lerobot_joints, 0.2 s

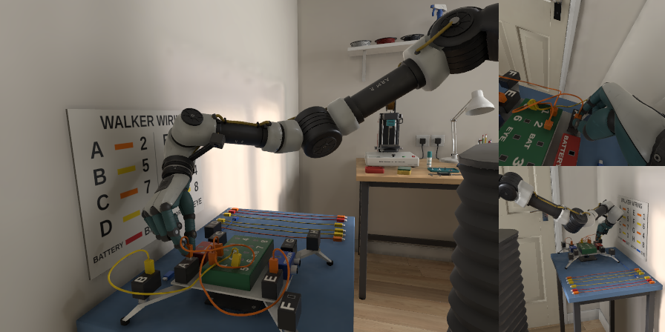R joints 30 49 62 84 -78 -35, 497 -485 103, -4 38 -92, 94 32 9, 0, tips 17 38 124, 16 55 125, 6 45 63, -10 43 56, -22 42 51. Torso joints 370. Base. Camera 764 -53 324, -70 -69 -16, -70 71 -4
{"j1.pos": 30.2, "j2.pos": 49.0, "j3.pos": 61.9, "j4.pos": 84.2, "j5.pos": -78.1, "j6.pos": -34.5, "grip.pos": 0, "thumb_x.pos": 17.3, "thumb_y.pos": 38.1, "thumb_z.pos": 123.7, "index_x.pos": 16.1, "index_y.pos": 55.1, "index_z.pos": 125.5, "middle_x.pos": 6.5, "middle_y.pos": 45.1, "middle_z.pos": 62.8, "ring_x.pos": -9.7, "ring_y.pos": 43.3, "ring_z.pos": 56.2, "little_x.pos": -21.5, "little_y.pos": 41.6, "little_z.pos": 50.9, "t1.pos": 369.7, "forward.pos": 0.0, "left.pos": 0.0, "turn_left.pos": 0.0}

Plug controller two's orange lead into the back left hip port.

{"j1.pos": 28.9, "j2.pos": 48.9, "j3.pos": 62.5, "j4.pos": 84.1, "j5.pos": -76.5, "j6.pos": -33.7, "grip.pos": 0, "thumb_x.pos": 19.8, "thumb_y.pos": 70.1, "thumb_z.pos": 107.1, "index_x.pos": 23.6, "index_y.pos": 22.1, "index_z.pos": 106.6, "middle_x.pos": 6.5, "middle_y.pos": 45.0, "middle_z.pos": 62.6, "ring_x.pos": -9.8, "ring_y.pos": 43.4, "ring_z.pos": 56.2, "little_x.pos": -21.1, "little_y.pos": 41.6, "little_z.pos": 50.8, "t1.pos": 369.5, "forward.pos": 0.0, "left.pos": 0.0, "turn_left.pos": 0.0}
